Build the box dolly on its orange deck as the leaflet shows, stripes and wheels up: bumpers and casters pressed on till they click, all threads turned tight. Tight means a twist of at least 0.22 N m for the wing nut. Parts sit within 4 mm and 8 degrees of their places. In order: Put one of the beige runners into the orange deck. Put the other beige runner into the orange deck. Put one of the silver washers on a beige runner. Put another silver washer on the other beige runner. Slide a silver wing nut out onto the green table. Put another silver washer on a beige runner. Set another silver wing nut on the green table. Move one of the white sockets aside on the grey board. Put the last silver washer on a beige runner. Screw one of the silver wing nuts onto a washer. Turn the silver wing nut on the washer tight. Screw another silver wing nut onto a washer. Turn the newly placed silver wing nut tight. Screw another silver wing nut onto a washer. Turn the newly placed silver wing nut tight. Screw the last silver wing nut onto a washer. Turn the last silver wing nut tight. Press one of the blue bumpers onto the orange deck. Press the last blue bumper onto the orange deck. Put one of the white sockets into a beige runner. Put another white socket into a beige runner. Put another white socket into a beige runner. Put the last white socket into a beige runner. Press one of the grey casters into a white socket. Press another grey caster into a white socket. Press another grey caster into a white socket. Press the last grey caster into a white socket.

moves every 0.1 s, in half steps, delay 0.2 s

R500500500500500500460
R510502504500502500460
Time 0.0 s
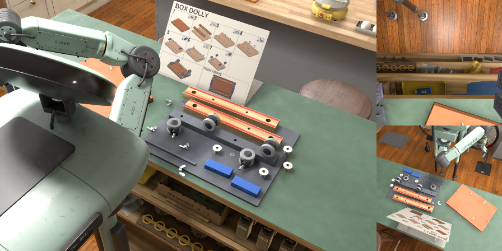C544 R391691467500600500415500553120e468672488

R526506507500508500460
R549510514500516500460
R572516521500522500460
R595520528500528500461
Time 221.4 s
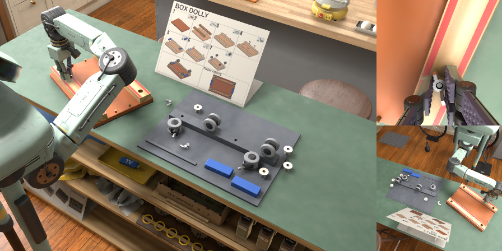C544 R387738561500600501448501415014e450680496

hold
hold
hold
R500500500500474500519
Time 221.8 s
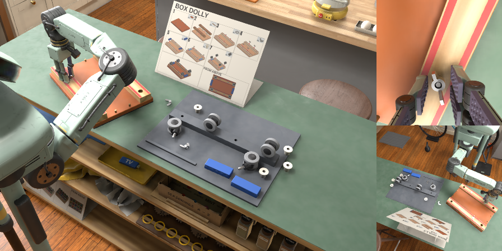C544 R387738561499600500448500414027e450681496

R500500500501426498500
R500500500501392498500
R500500500500380500500
R500500500500382500500
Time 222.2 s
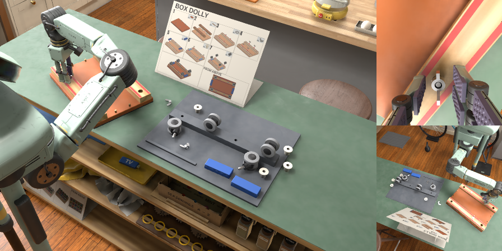C544 R387738561500600500483500402036e450682497

R500500500501382498500
R498500499501380498500e502530510
R498500499500380500500
R500500500500382500500
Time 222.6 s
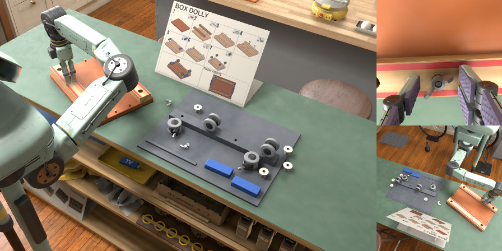C544 R387738561500600500566500425046e451688499

R500500500500380500500
R501500498501380498500
R502502501500378500500e501498498
R502500501500378500500
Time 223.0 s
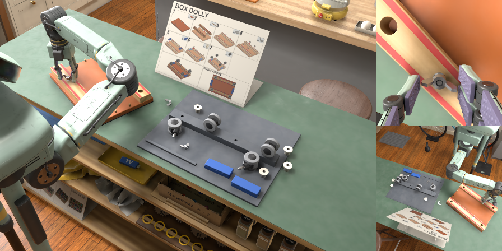C544 R387738561500600500600500503046e451694501

R500500500500380500500
R500500500500380500500e503498497
R500500500500382500500e501490496
R501498498501380498500
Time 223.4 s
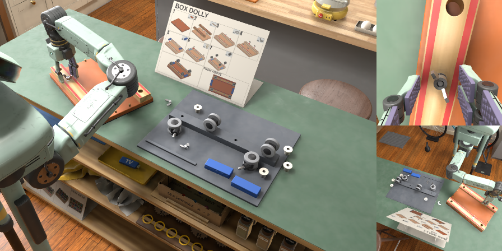C544 R387738561500600500558500581046e452695501

R500500500500380500500e503508500
R502502501500380500500e500492497
R502500501500382500500
R500498500500382500500
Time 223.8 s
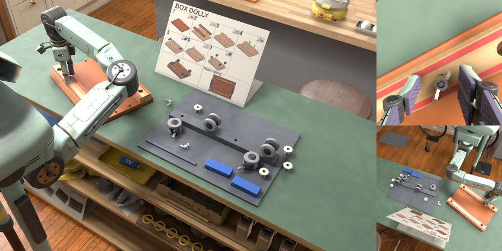C544 R387738561500600500473500596046e452695501

R499500502500380500500e498492499
R499502502500380500500
R500500500500378500500
R500500500500378500460
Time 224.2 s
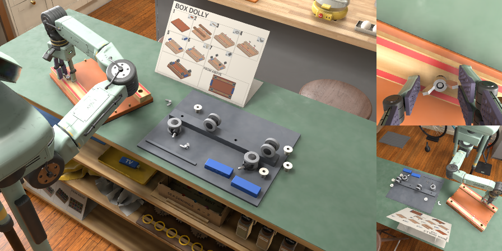C544 R387738561500600500408500540046e451694501

R500500500502380501460
R498500499502408501460
R500500500501456498460
R500500500500514497500
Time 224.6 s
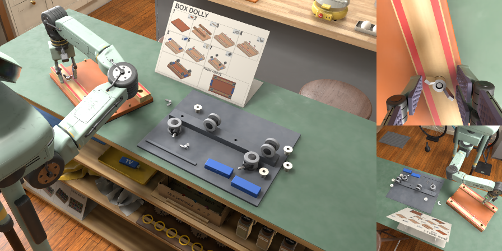C544 R387738561499600500411499454037e452698502

R502500501498574499500
R503500500500610500500
R500500500502618501500
R500500500500622500500
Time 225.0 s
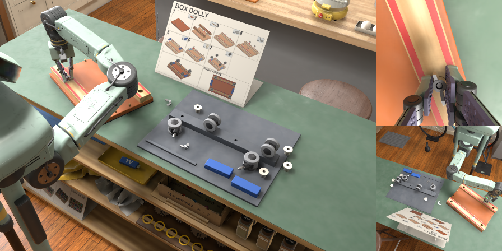C544 R387738561500600500403500477015e451697502

R502500501499622502500
R503500500500622500500
R503500500500622500500
R503500500500620500500
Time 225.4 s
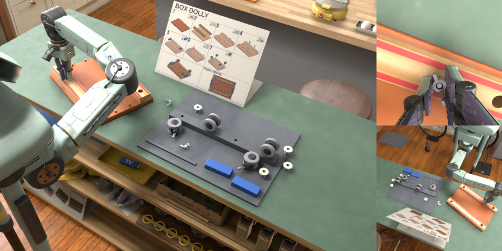C544 R386738561500600500422500562014e451693500

R503500500500620500500
R501500498500622500500
R503500497500618500500
R503500497500620500500e500492497
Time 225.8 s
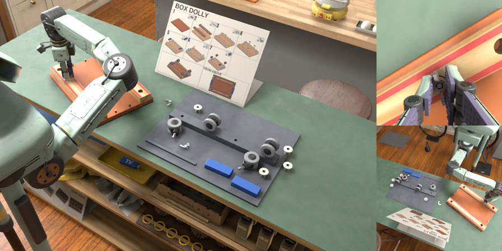C544 R386738561500600500500500600014e451687499

R503500497498620499500
R503500497497620500500e500502500
R503500497497618500500e500500500
R501500496497622500500e502504501
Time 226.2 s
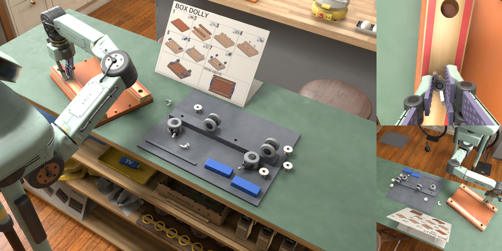C544 R386738562500600501577500563014e450684497

R501500496497622500500e502506501
R501500496497618500500
R501500496497618500500e500500500
R501500496497618500500e502504501
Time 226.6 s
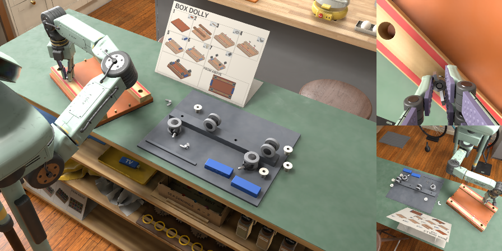C544 R387738562500600501597500478014e451685498

R500500494497620500500e503508503
R498500496497620500500e502504501
R498500496497618500500
R498500496499618502500
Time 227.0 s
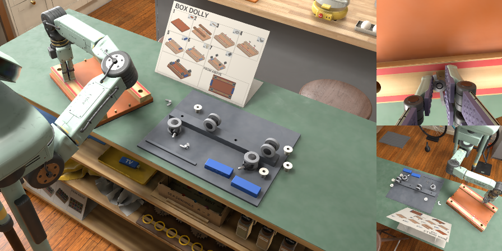C544 R387738562500600501543501410014e451684498

R500500497499622502500
R498500499497594500500e492480493
R498500499497544500500
hold
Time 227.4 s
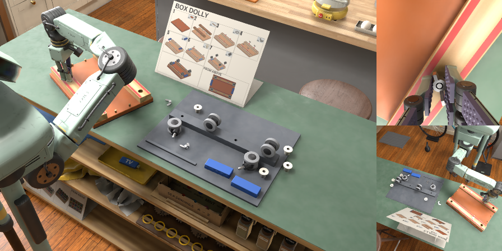C544 R387738561500600501459501409014e450679496

hold
R498500499500500500513
hold
hold
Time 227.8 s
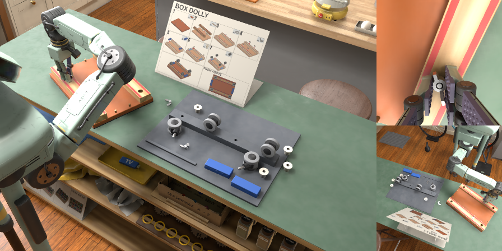C544 R387738561500600500449500414014e449679496

hold
R500500500500490500519
R500500500500450500500
R500500500500406500500
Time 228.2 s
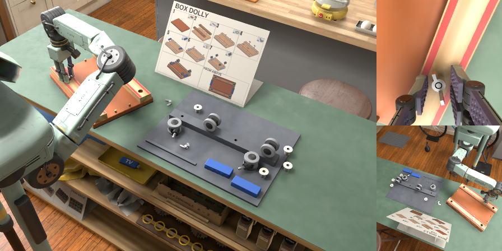C544 R387738561500600500450500414028e449678496

R500500500500386500500
R500500500500382500500
R500500500500380500500
R500500500500382500500
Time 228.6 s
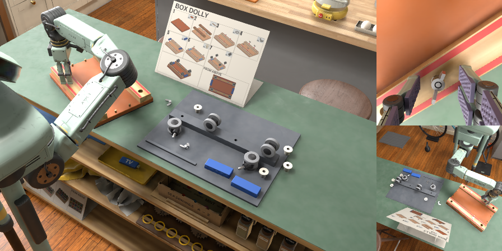C544 R387738561500600500517500401046e450683497

R500502500501382498500e504532511
R500500500501380498500
R498500499500382500500
R501500498500382500500
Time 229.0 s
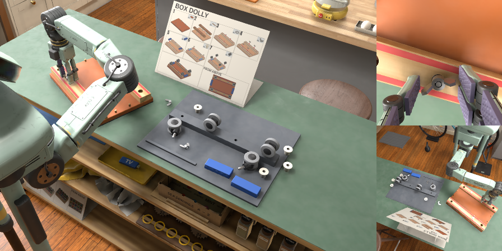C544 R387738561500600500588500452046e451689499

R500500500500380500500
R500502500500382500500e500510503
R500500500500382500500e503498497
R503500500500378500500
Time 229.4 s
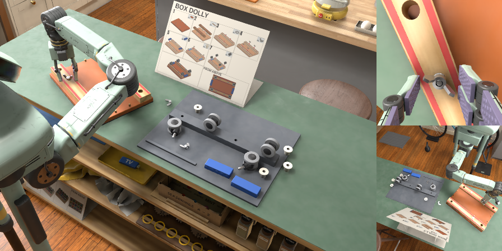C544 R387738561500600500592500538046e452694501

R500500500500380500500
R500500500500382500500e500492497
R500500500501380498500
R500498500503382500500
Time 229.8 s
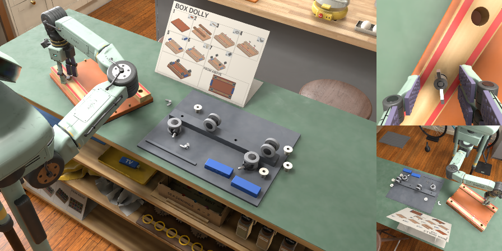C544 R387738561500600500527500596046e452696501

R500500500500380500500e503498497
R502502501500378500500e500490497
R502500501500380500500
R500500500500380500500e497504503
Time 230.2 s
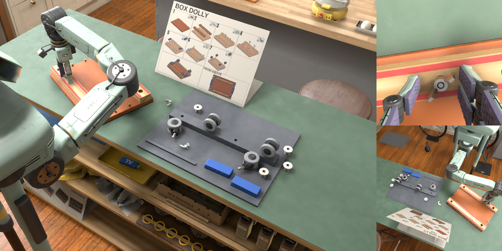C544 R387738561500600500442500582046e452695501

R499500502500380500500e500492497
R500500500501380498460
R500500500501382498460
R500500500500388500460
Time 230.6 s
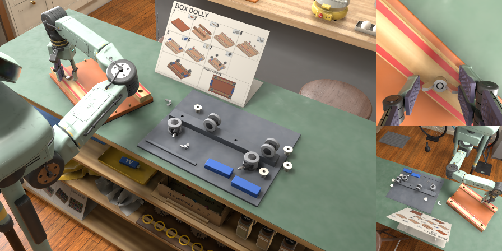C544 R387738561500600500400500505046e452694501

R500500500500430500462
R500500500500484500500
R503500500500546500500
R503500500500596500500
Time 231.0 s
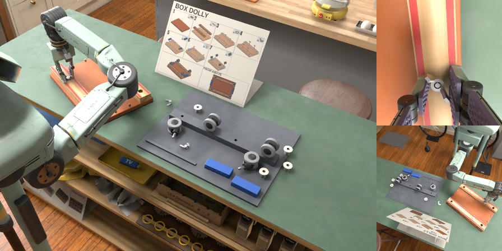C544 R386738561500600500416500445024e452697502

R500500500498618499500
R500500500499620502500
R500500500500620500500
R501500498500620500500
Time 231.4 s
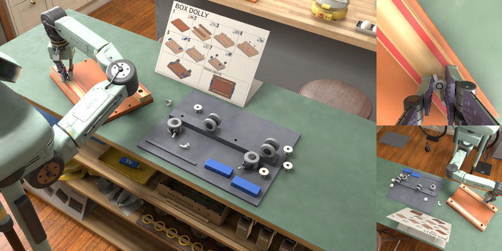C544 R387738561500600500401500510014e452694501

R501500498500618500500
R503500500500618500500
R503500500499618502500e495468490
R501500498499622502500
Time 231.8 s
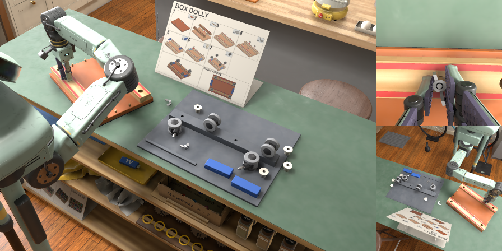C544 R386738561500600500445500584014e451689499

R501500498498618499500e497490497
R503500497498620499500
R503500497498620499500e502506501
R503500497498622499500e502506501
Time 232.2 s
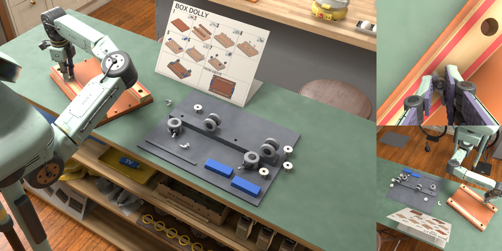C544 R386738561500600500531500595014e451684498

R503500497497618500500
R503500497497618500500e502504501
R501500496497618500500
R501500496497618500500e500502500
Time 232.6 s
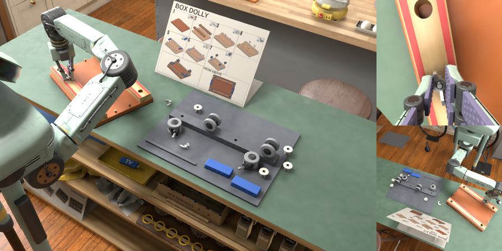C544 R386738562500600501594500533014e450683497

R501500496497618500500e500502500
R501500496497620500500e500502500
R501500496497620500500e502506501
R500500497498618499500
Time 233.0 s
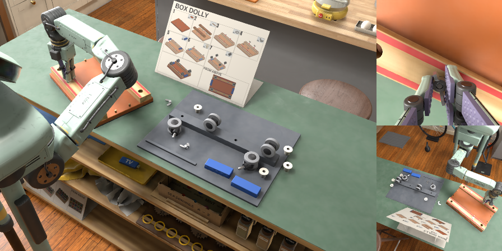C544 R387738562500600500585500447014e450684498

R500500497499618502500e502502501
R500500497499622502500e503508503
R500500497497618500500
R500500497497610500500
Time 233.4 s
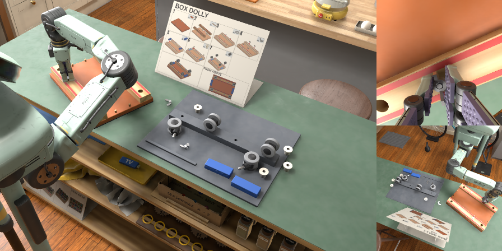C544 R387739561500600501511501401014e451684497

R498500499500570500500
R498500499500524500500
hold
hold
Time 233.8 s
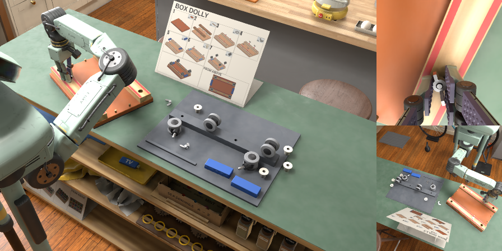C544 R387739561500600501450500414014e450681496

R498500499500500500513
hold
hold
hold
hold
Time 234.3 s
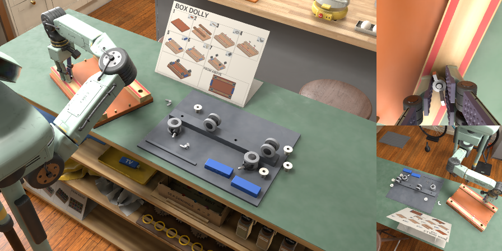C544 R387739561500600500449500414017e450681496

hold
R500500500500492500519
R500500500500450500500
R500500500500406500500
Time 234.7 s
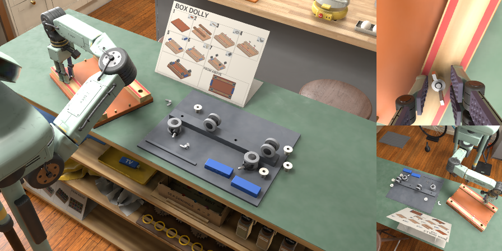C544 R387739561500600500449500414027e450681496

R500500500500384500500
R500500500500380500500e505536512
R500500500501378498500
R500500500501382498500
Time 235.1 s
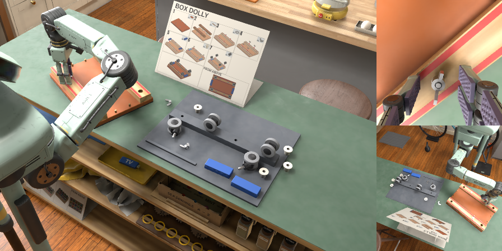C544 R387739561500600500493500400046e451685498

R498500499500382500500
R500500500500378500500
R501502498500380500500
R500500500500380500460
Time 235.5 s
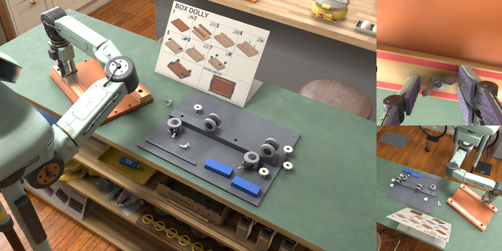C544 R387738561500600500582500442046e452691500

R500500500501382498460e499502502
R500500500501388498460
R501500498500430500460
R500500500500480500464
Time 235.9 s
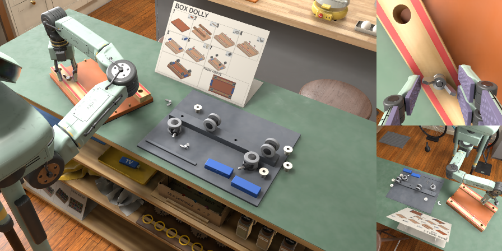C544 R387739561500600500596500528043e452694501

R499500502500528500500
R496500499500560500500
R500500500500570500500
R500498500500568500500
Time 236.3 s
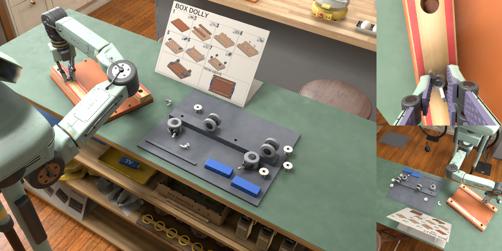C544 R387739561500600500588500548015e452694501

R500498500500568500500
R500498500500566500500
R500498500500566500500
R500498500500562500500
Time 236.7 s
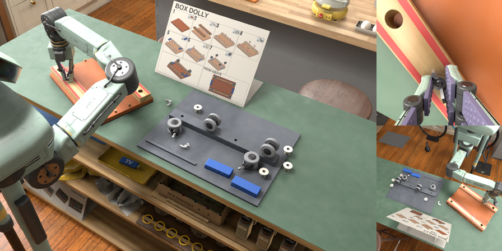C544 R387739561500600500600500499015e452691500

R500498500500540500500
hold
R500498500500506497500
hold
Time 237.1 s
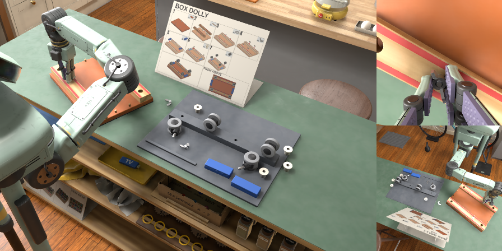C544 R387739561499600500593501463014e452689499

hold
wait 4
R500496500500504497516
hold
hold
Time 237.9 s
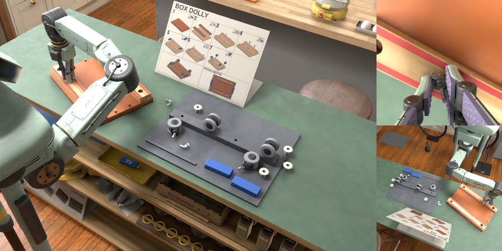C544 R387739561499600500592501460014e452689499

R500500500498500499500
hold
R500502500
R501492498
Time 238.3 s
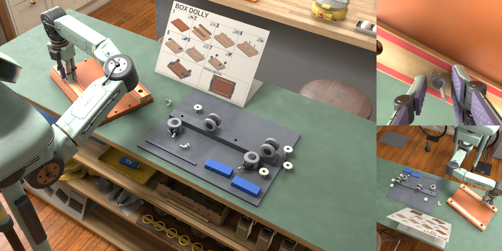C544 R387738561500600500591500459031e451688499

R501478498
R511456494500502500500
R526438483500504497500
R552438465498506496500
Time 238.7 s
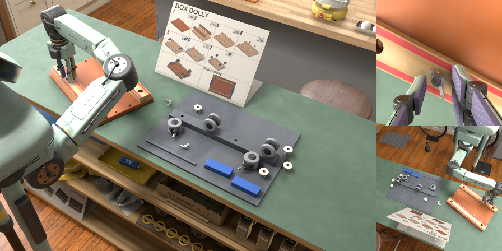C544 R387736561500600500591500459031e451687499

R580458448497510495500
R601480437495514493492
R606494431494514492500
R607500429492514491500
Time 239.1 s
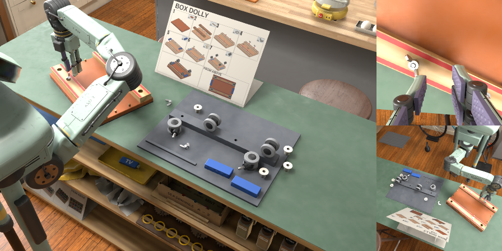C544 R395725555502600500590498456031e457681490

R610502429492514491500
R609502428494514492500
R609504428494514492500e547506411
R613504426492514491500e541510411
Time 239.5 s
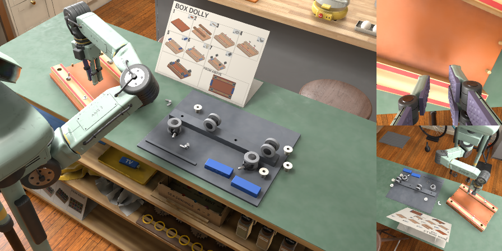C544 R421724538508600495583490445023e470679471

R612502428492514491500
R612502428491514492500
R609502428492514493500
R610502429491514492500
